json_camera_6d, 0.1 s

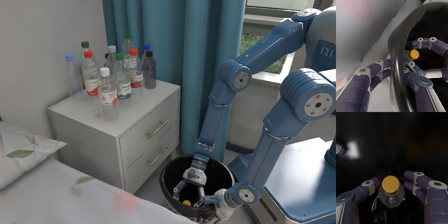R 69 364 1008, -34 92 -21, -89 -24 38, 48, tips 0 -33 145, 12 32 147, -12 32 147. L 125 362 906, -49 60 64, -1 -73 68, 1, tips 0 10 147, 12 -7 147, -12 -9 147. Camera 1045, 0 -85 -53
{"right": {"position": [0.069, 0.364, 1.008], "rotation": [-0.295, -0.319, -0.901, -0.893, -0.242, 0.378], "gripper": 0.048, "thumb": [0.000, -0.033, 0.145], "index": [0.012, 0.032, 0.147], "middle": [-0.012, 0.032, 0.147]}, "left": {"position": [0.125, 0.362, 0.906], "rotation": [-0.873, -0.324, -0.364, -0.011, -0.733, 0.680], "gripper": 0.001, "thumb": [0.000, 0.010, 0.147], "index": [0.012, -0.007, 0.147], "middle": [-0.012, -0.009, 0.147]}}

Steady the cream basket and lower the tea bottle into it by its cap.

{"right": {"position": [0.068, 0.348, 0.997], "rotation": [-0.295, -0.319, -0.901, -0.893, -0.242, 0.378], "gripper": 0.048, "thumb": [0.000, -0.033, 0.145], "index": [0.012, 0.033, 0.147], "middle": [-0.012, 0.032, 0.147]}, "left": {"position": [0.125, 0.362, 0.906], "rotation": [-0.872, -0.325, -0.365, -0.011, -0.734, 0.679], "gripper": 0.000, "thumb": [0.000, -0.021, 0.128], "index": [0.012, 0.016, 0.135], "middle": [-0.012, 0.014, 0.135]}}
